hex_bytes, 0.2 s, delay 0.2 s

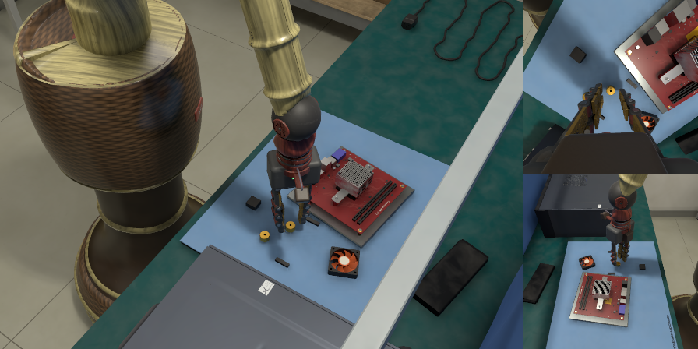R 55 940 697, 0 100 0, 98 0 18, 33. Camera 997, 0 76 65, 100 0 0

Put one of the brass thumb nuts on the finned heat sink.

8027FA82380680A800FF8
